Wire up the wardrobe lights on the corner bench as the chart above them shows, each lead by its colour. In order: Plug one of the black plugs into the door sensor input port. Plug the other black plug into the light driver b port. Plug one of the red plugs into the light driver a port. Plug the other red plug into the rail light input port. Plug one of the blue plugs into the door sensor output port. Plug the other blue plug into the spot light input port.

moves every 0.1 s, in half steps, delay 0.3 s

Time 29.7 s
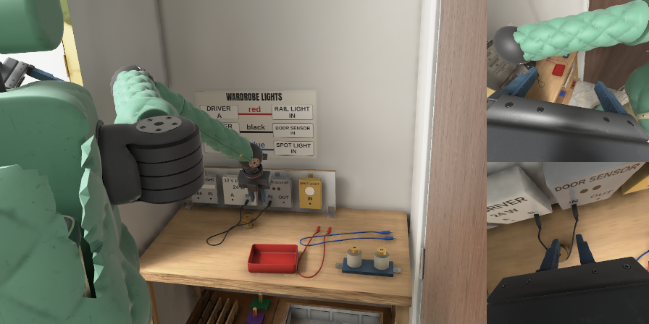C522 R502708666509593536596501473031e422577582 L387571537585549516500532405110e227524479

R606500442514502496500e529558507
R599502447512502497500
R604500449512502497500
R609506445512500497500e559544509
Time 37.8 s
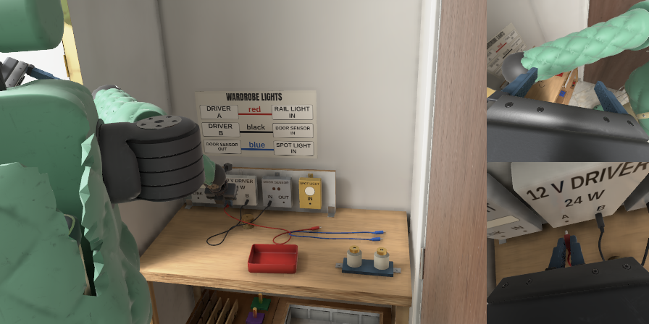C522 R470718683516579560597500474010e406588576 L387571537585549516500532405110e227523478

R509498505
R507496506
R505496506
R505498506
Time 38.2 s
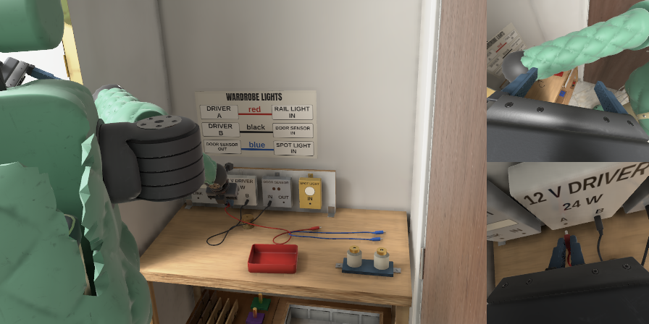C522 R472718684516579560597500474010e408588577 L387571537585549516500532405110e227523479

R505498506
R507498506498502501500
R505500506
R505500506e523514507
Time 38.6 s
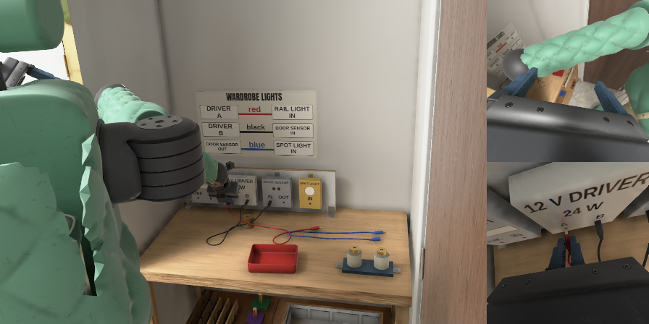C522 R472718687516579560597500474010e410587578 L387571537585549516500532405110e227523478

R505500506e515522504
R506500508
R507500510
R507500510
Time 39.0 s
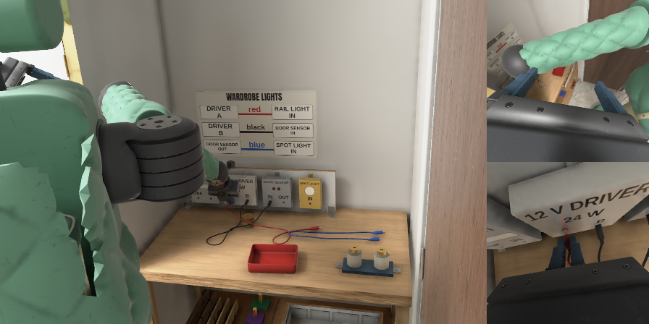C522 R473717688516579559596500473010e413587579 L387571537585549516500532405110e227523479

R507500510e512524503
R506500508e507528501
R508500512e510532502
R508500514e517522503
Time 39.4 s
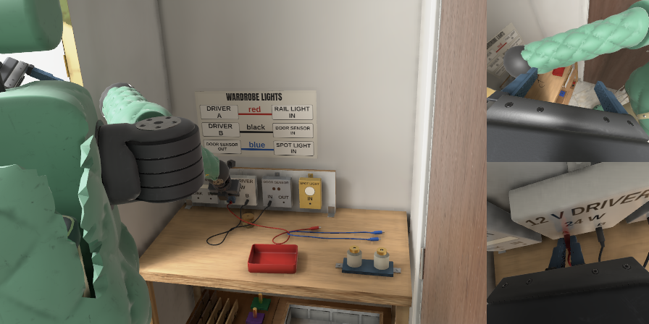C522 R473718690516580558596500473010e414588579 L387571537585549516500532405110e227524479

R510500517e522518505
R504500498502500499500e504510500
Re500514500 L506500499
hold
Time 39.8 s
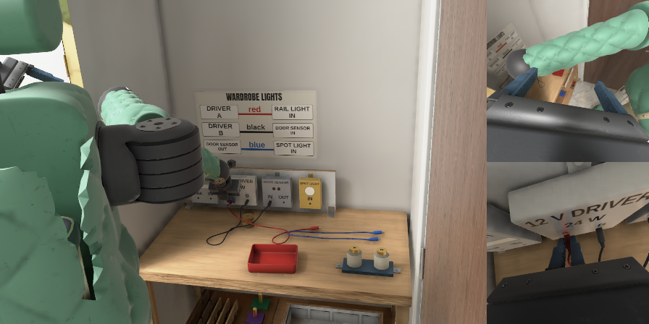C522 R473718690515580557596500474010e413590579 L387571536585549516500532405110e227524479

R503498497502500499500
hold
hold
R503498497502500499500
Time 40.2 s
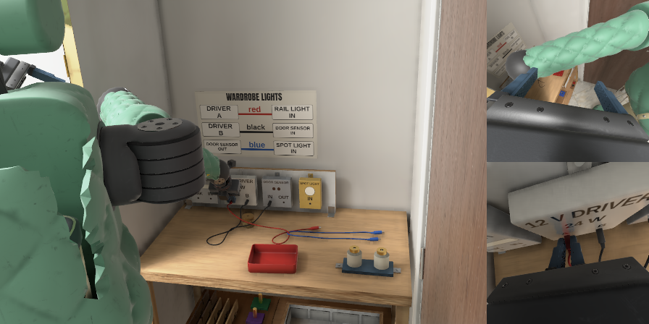C522 R474718690515580558596500474010e411590578 L387572537585549516500532405110e227524479

R502498495
hold
hold
hold
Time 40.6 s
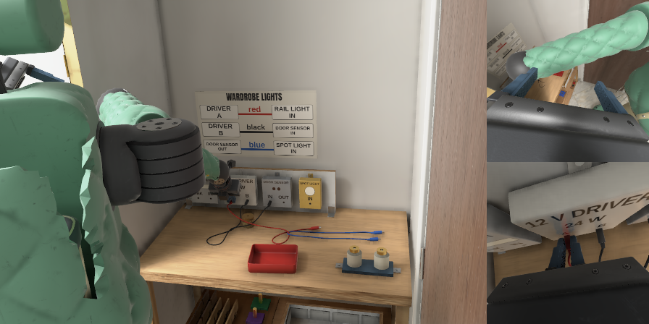C522 R474718690516580558596500474010e410591578 L387571537585549516500532405110e227524478

hold
hold
R502498495501500502510
hold
hold
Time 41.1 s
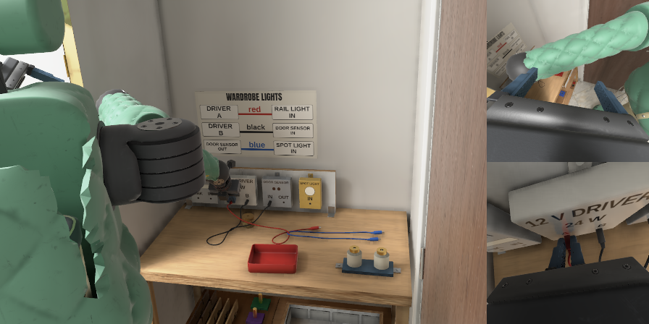C522 R474718690516579559596500474010e410591577 L387571537585549516500532405110e227524478

hold
R500496491500500500511
R500488485
R499472472
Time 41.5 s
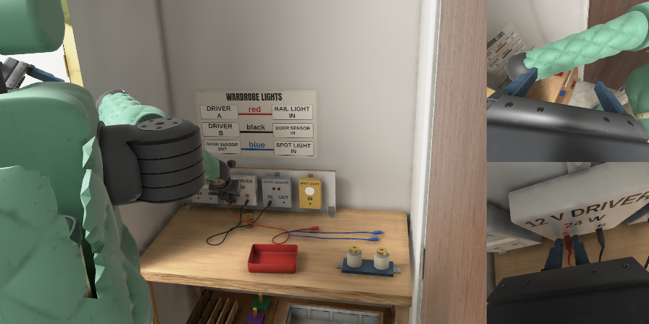C522 R474718690516579559596501474020e410591577 L387571537585549516500532405110e227524478

R499452454500502500500e474466490
R515450441498510501500e479456492
R546462436496520502500e508452503
R577482437495530502500e540456517
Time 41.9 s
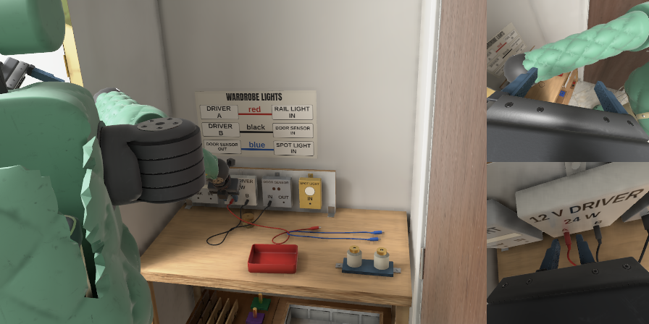C522 R473714687516579559596500474031e406590576 L387571537585549516500532405110e227524478

R598494445495538502500e576454532
R605508446493540503500
R609506449493540503500e616444538
R600508444491540504500e611458534
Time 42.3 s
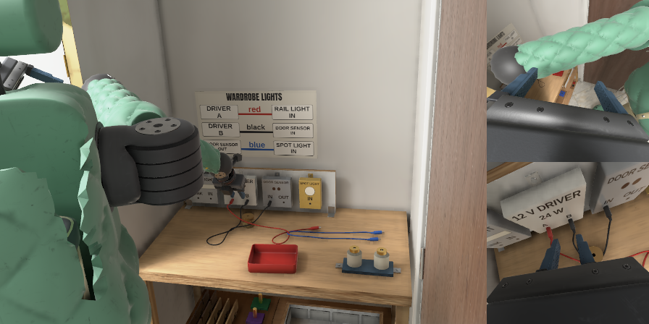C522 R483707675524581554591501459031e404580575 L387571536585549516500532405110e227524478

R594502445494538505500e588476524
R588502447495536504500e546516515
R595502449498536505500e507560506
R601504446496538506500e491592504
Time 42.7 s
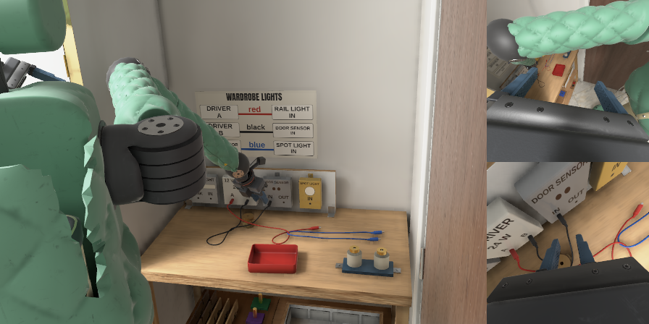C522 R504709666536584541576500435031e420571581 L388572537585550516500532405110e227524479

R603506447496540506500e494594505
R602504450496540506500e511586504
R598514450496542506500e520590504
R583514456498542505500e524588505
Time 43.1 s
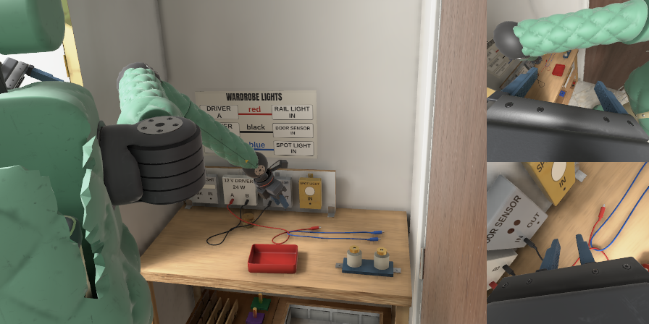C522 R523709656541586529556501417031e426576583 L387571536585549516500532405110e226525478

R556530468498538505500e516590497
R530542480500534504500e510594493
R512538488500524504500
R504524494501514502500
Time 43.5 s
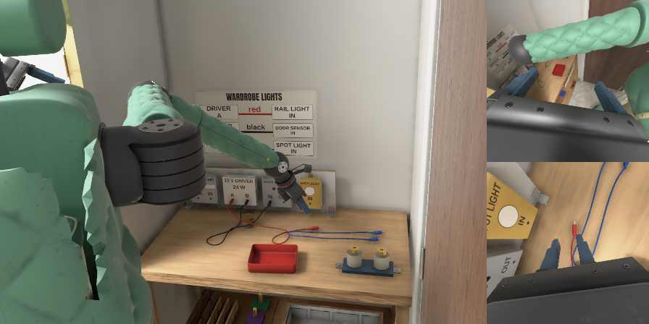C522 R541713648544589514530500405031e430588584 L387571537585549516500532405110e226525478

R502506499
R501504497500502500500
hold
hold
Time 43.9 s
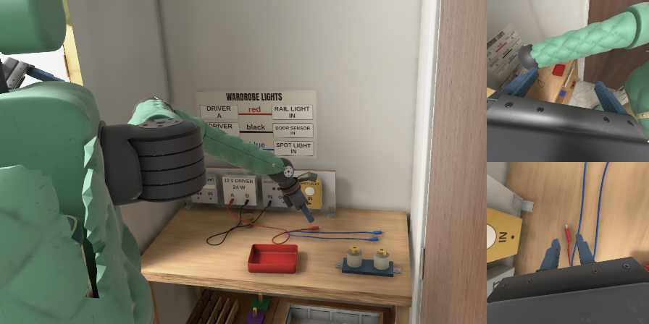C522 R543720646544590507515500401031e432600583 L387571537585549516500532405110e226525478

hold
hold
R502494499
hold
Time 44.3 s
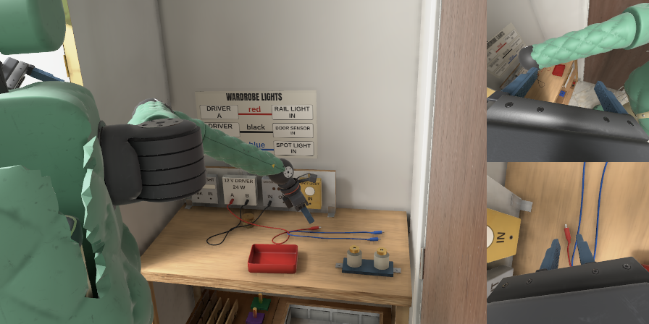C522 R543720646544590507515500401031e431601583 L387571537585549516500532405110e226525478

hold
R501498497
hold
hold
Re514500502
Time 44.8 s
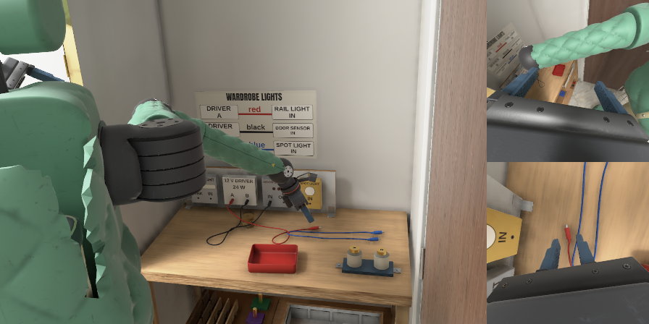C522 R543719646544590507515500401031e431600583 L387571537585549516500532405110e226525478

Re530478508
Re542462512
Re542464510
Re543470509
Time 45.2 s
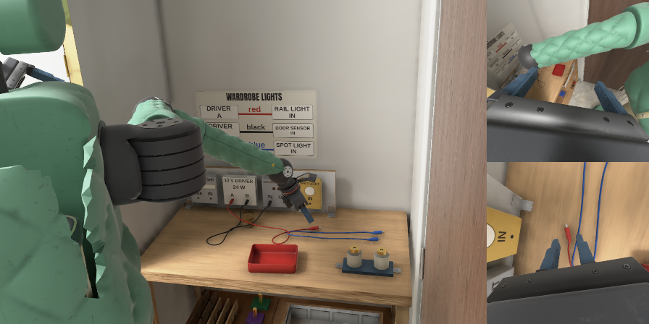C522 R543720646544589507515500401031e432599584 L387571537585549516500532405110e226525478

Re540474506
Re540482506
Re530494504
hold
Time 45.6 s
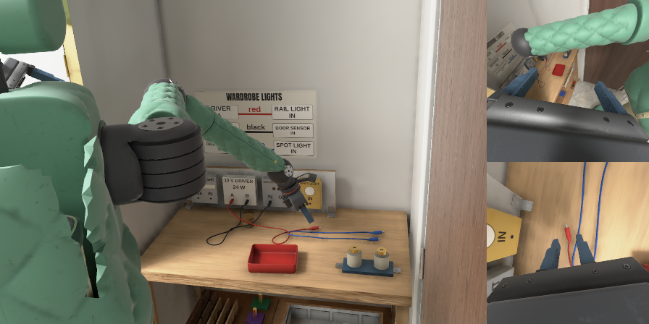C522 R543720646544589507515500401031e440588586 L387571537585549516500532405110e226525478

hold
hold
R504500498501500502489
R508504499e496542500
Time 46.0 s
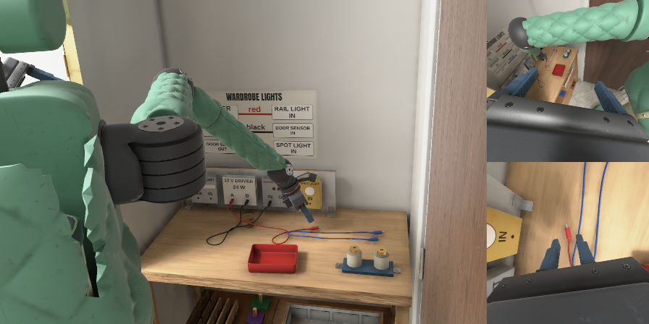C522 R543720646544590507515500401031e446582587 L387571537585549516500532405110e226525478

R513514501e490558498
R515524504e492572497
R515534504e496580495
R510536502e490584493
R506532499e492572492
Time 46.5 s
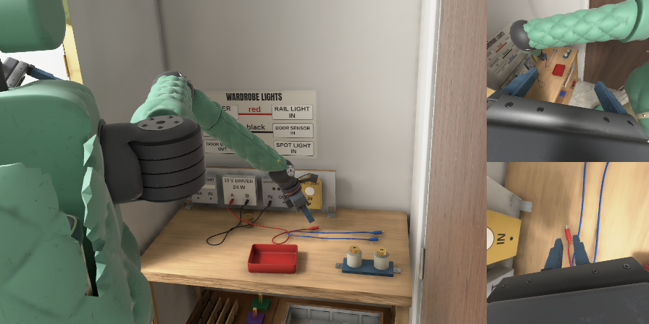C522 R544721647543590507515500401020e446585587 L387571537585549516500532405110e226524478

R503522497e493562494
R502504499500500500500 L503496497
hold
hold
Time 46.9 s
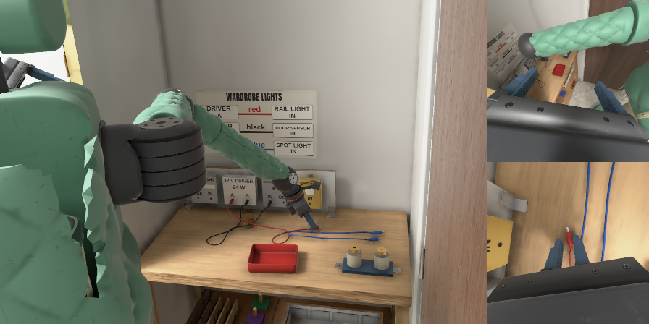C522 R546729647543590507515500401020e445596586 L387572537585549516500532405110e226525478

R503498497501500502479
hold
hold
hold
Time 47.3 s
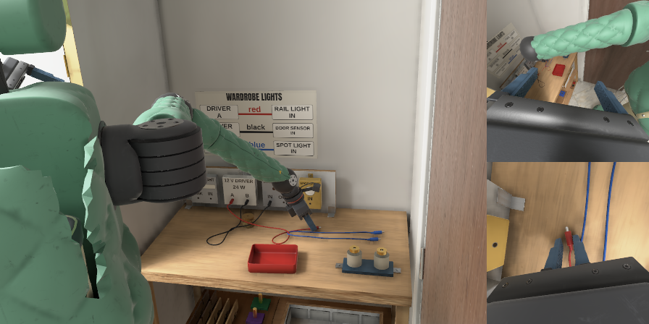C522 R546729648543590507515500401020e444598586 L387571537585549516500532405110e226525478

hold
hold
R501488497
R501474497e482514495
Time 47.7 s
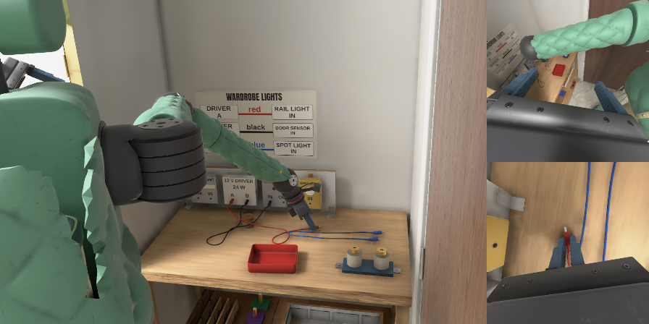C522 R546729647543590507515500401010e445598586 L387571537585549516500532405110e226525478

R498446501500498500500e469498494
R488428503500494500500
R462426513500484500500
R435444520500476500500
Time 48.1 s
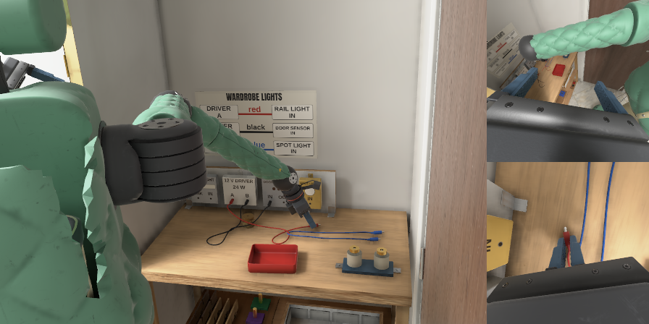C522 R546726648543590507515500401010e443597586 L387571537585549516500532405110e226525478

R411466531500472500500e453470493
R401488533500470500500e455482492
R396498533500468500500e453488488
R393498535500468500500e453492488
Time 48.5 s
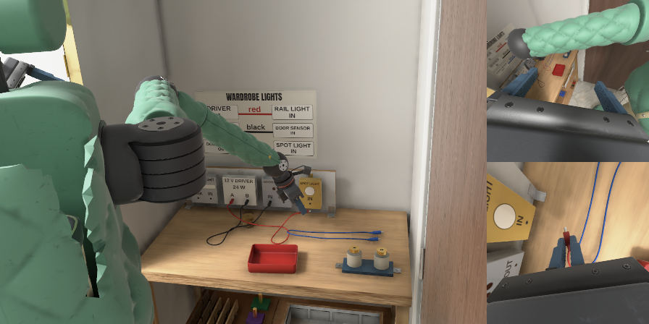C522 R536714651542590512528500404010e435585585 L387571537585549516500532405110e226525478

R393498535501468502500
R395496534501468502500
R394496532501468502500e463502490
R392496533500470500500e460508489
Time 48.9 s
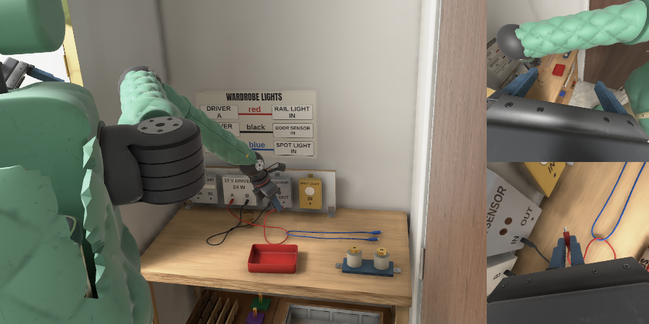C522 R514713658539590521548500412010e426578583 L387571537585549516500532405110e226525478

R395496534500470500500
R395498534501468502500
R395496534501468502500
R392496533501468502500e470516492
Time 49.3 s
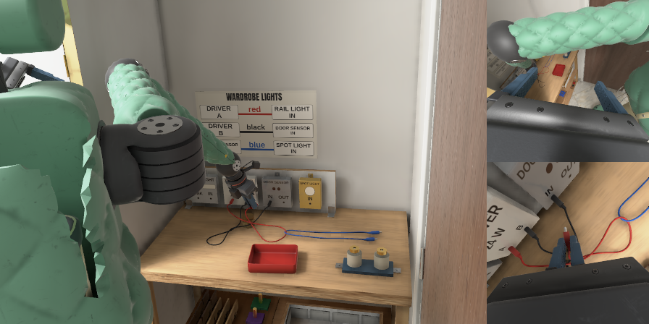C522 R491713665533590529566500425010e419572581 L387571537585549516500532405110e226524478

R394498532500468500500e461524487
R396496533501468502500e459534487
R402500535501470502500e459544487
R418506537501470502500e475550494
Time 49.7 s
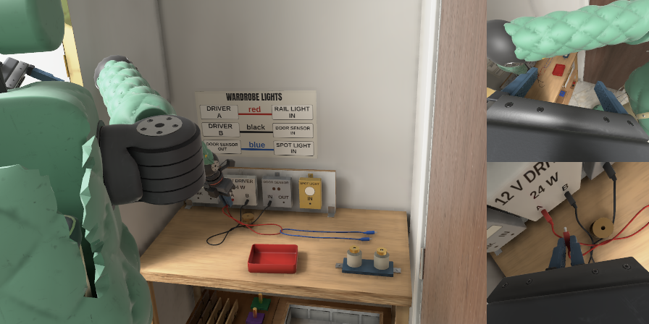C522 R469713673525590535582500442010e413569578 L387571537585549516500532405110e227524478

R450516544500470500500
R482524548501472502500
R504520538501480502500e528562514
R511512524503488501500e511556506
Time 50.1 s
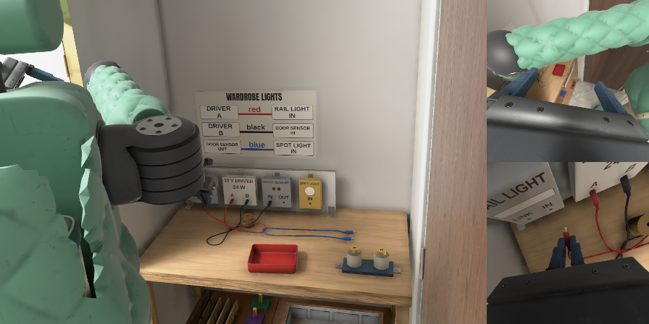C522 R449714681517590540592500462010e407572576 L387571537585549516500532405110e227524478

Re496548502
hold
hold
R505496496
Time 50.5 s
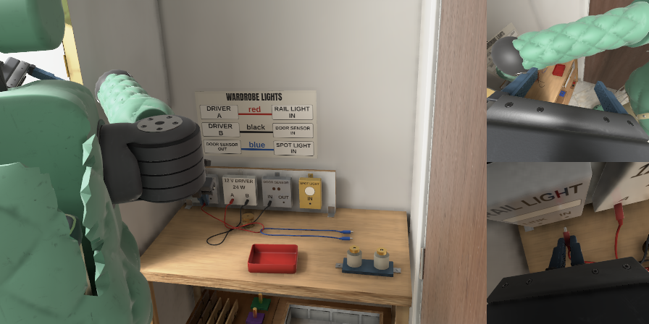C522 R448718689511590542597500474010e412578578 L388572537585550516500532405110e227523479

hold
hold
R508498499
R510498498
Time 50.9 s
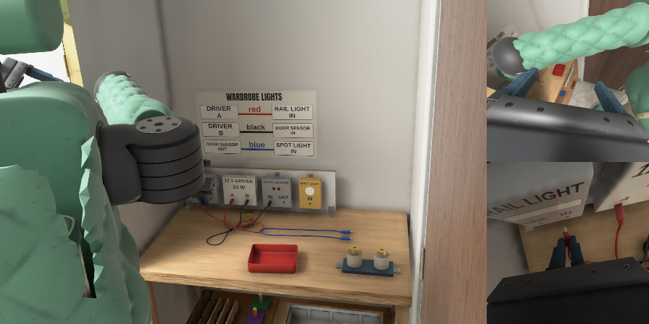C522 R448718688511590542597500474010e412579578 L387571536585549516500532405110e226524478

R507496497500500500500
hold
hold
hold
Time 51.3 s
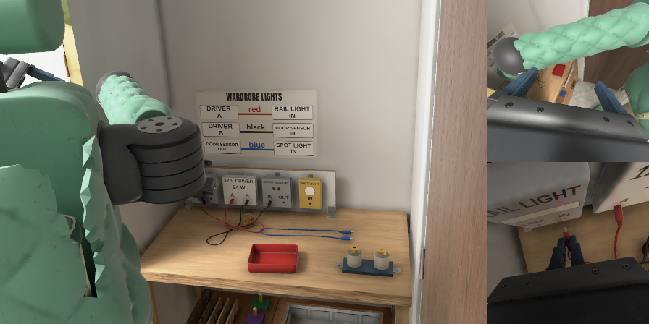C522 R449718689511590542596500474010e412579579 L387571537585549516500532405110e227524479

R505498498
R509498500
R512496503
R513496505e492546497
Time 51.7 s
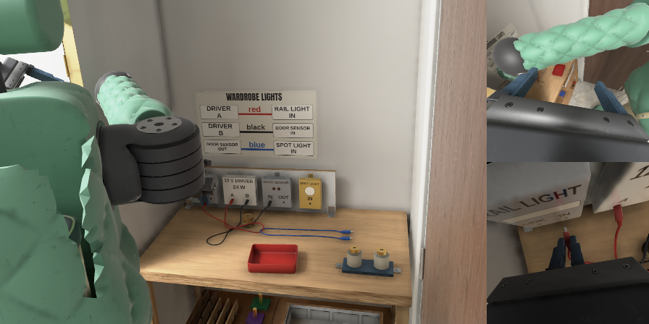C522 R449718688512590542597500474010e412579578 L387571537585549516500532405110e227524478

R511496506e487552495 Le494524511
R508496503e487552495
R507494506500500500500e491548495
R505498506e494552496
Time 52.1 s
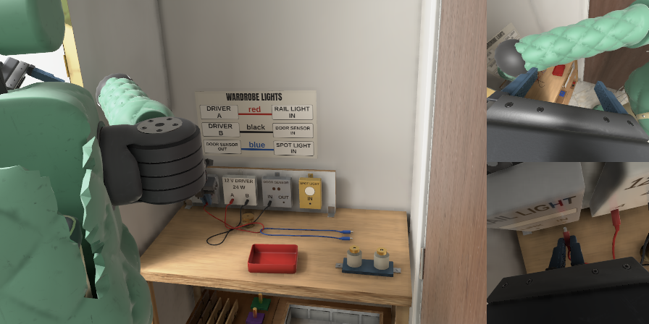C522 R450718690511590542597500474010e412581579 L387572537585550516500532405110e227524478

R508500508e496552495
R507492510
R508496508
R508496508
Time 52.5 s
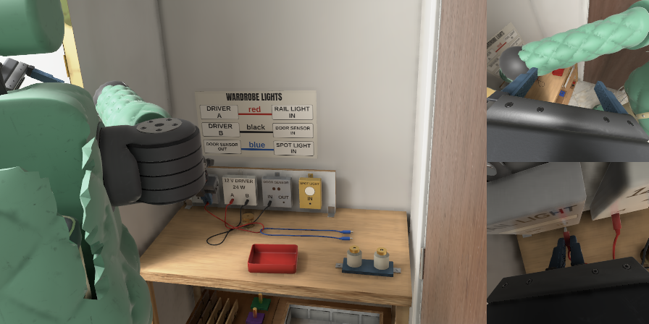C522 R451719692512590542597500474010e410586578 L387572537585549516500532405110e227525478

R509496509
R509496511
R508496514
R509496516
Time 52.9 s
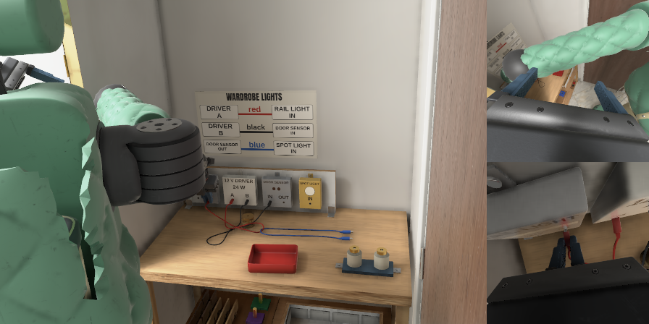C522 R451718693511590541597500474010e409588577 L387571536585549516500532405110e227525478

R508496514
R503498497500500500500
R503498497503500501500
R503498497
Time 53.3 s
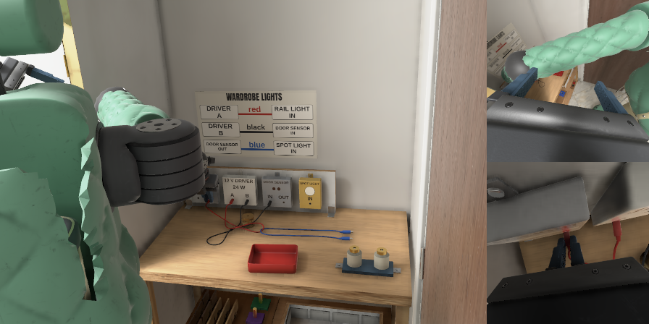C522 R452718694511591540596500474010e410590578 L387571537585549516500532405110e227525479

hold
R505498498502500499500
hold
hold
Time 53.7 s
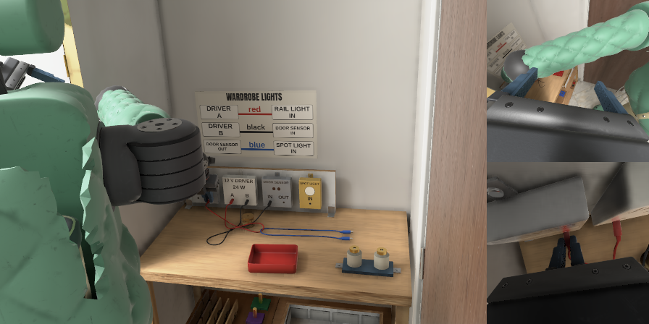C522 R452718694511591541596500474010e410589578 L387571537585549516500532405110e227525479

R505496496
hold
hold
hold
R504496494500500500510
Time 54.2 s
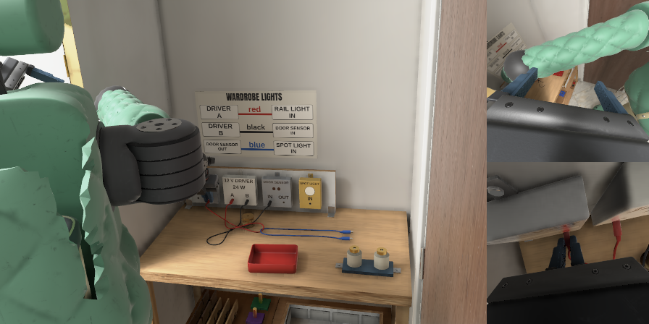C522 R452718694511590541597500474010e410589578 L387571537585549516500532405110e227525478

hold
hold
R503496497
R503494497501500502512
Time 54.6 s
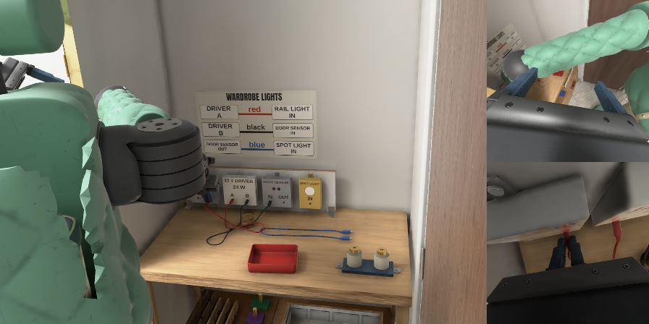C522 R452718694511590541597500474010e410589578 L387571537585549516500532405110e227525478

R500490491
R502480484
R501462467500502500500
R506446449500504500500e475454489 L503498497
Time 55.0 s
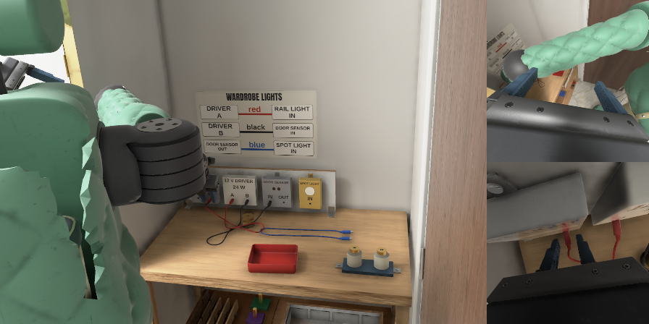C522 R452718693511590541597500474032e410588577 L387571537585549516500532405110e227525478

R528446439502512499500e483450492
R563462439500520500500
R592484446500528500500
R605494455500532500500e512524508
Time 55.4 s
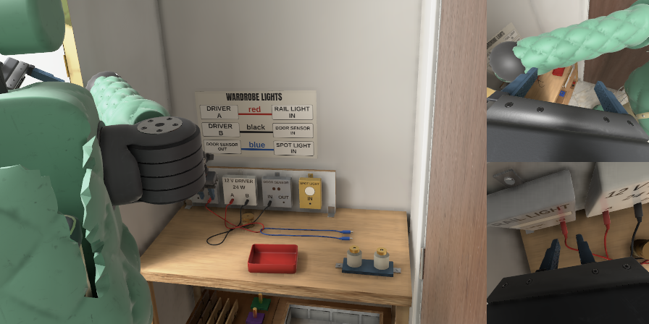C522 R452710686512590541596500472032e406579576 L387571537585549516500532405110e226525478

R612504457500534500500e517532510
R614504456500534500500e520534511
R611500455500534500500e517538510
R610498453500534500500e520542511
